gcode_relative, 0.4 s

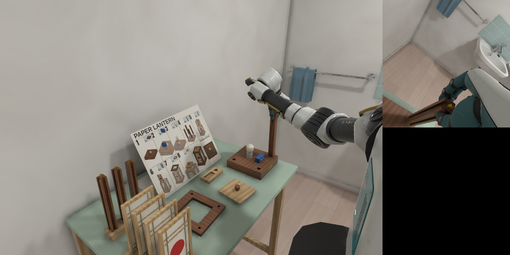R 366 -771 255, -2 -2 -100, -17 -99 3, 15, tips 14 30 124, 23 60 125, 7 61 124, -10 43 56, -22 42 51. Base. Camera 123 332 714, 48 -77 -43, -86 -51 -4

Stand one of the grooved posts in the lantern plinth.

G91 G1 X-4.9 Y-3.6 Z-6.2 A1.1 B-0.9 C0.0 S0.6
